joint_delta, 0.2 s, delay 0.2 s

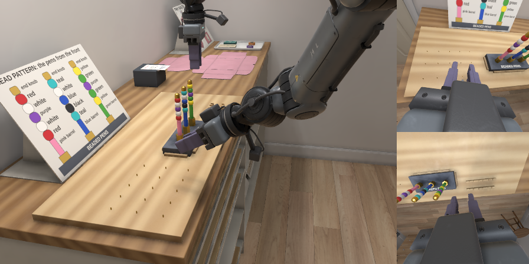R joints 56 37 -95 109 -73 -34 156, 319 -150 215, 0 0 -100, 4 -100 0, 27. L joints -22 45 -60 98 44 -4 33, 260 225 133, 82 -21 -53, -26 -97 0, 26. Torso joints 745. Base. Camera 65 935 502, 21 -88 -42, -98 -21 -4

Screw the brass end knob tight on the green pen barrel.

done
